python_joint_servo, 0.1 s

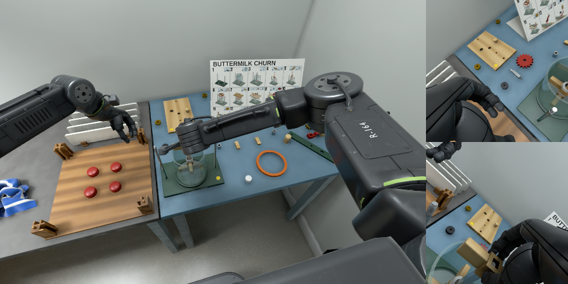R joints 81 25 -108 103 30 -71 98, 543 -37 214, 12 -1 -99, 99 0 12, 17, tips 13 23 104, 20 53 105, 5 53 105, -9 36 47, -18 35 43. L joints 78 35 -87 75 88 -65 31, 582 133 253, -44 -17 -88, -88 26 39, 32, tips 13 -16 104, 20 -62 105, 5 -61 106, -8 -34 55, -18 -32 50. Torso joints 853. Base. Camera 128 -18 737, 60 -15 -79, -25 -97 0
right.servo_j([1.418, 0.438, -1.885, 1.801, 0.526, -1.240, 1.704])
right.gripper.move(0.017)
right.move_thumb(0.013, 0.023, 0.104)
right.move_index(0.020, 0.053, 0.105)
right.move_middle(0.005, 0.053, 0.105)
right.move_ring(-0.009, 0.036, 0.047)
right.move_little(-0.018, 0.035, 0.043)
left.servo_j([1.367, 0.614, -1.521, 1.311, 1.542, -1.132, 0.534])
left.gripper.move(0.032)
left.move_thumb(0.013, -0.016, 0.104)
left.move_index(0.020, -0.062, 0.105)
left.move_middle(0.005, -0.061, 0.106)
left.move_ring(-0.008, -0.034, 0.055)
left.move_little(-0.018, -0.032, 0.050)
torso.move(0.853)
base.move(0.000, 0.000, 0.000)

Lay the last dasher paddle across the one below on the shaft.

right.servo_j([1.413, 0.437, -1.888, 1.796, 0.521, -1.234, 1.703])
right.gripper.move(0.003)
right.move_thumb(0.014, 0.036, 0.100)
right.move_index(0.019, 0.048, 0.103)
right.move_middle(0.005, 0.047, 0.103)
right.move_ring(-0.009, 0.035, 0.047)
left.move_thumb(0.013, -0.017, 0.104)
left.move_middle(0.005, -0.062, 0.105)
left.move_ring(-0.008, -0.034, 0.054)
